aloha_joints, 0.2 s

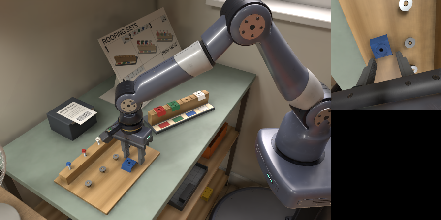R joints -1 50 71 0 59 -55, 591 12 27, -1 0 -100, 83 -55 -1, 44. Torso joints 455. Base. Camera 554 616 672, -8 -79 -61, -100 9 1
[-0.019, 0.867, 1.242, 0.006, 1.038, -0.968, 0.40, 0.455, 0.000, 0.000, 0.000]

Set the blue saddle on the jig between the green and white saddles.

[-0.021, 0.868, 1.244, 0.006, 1.034, -0.967, 0.40, 0.455, 0.000, 0.000, 0.000]
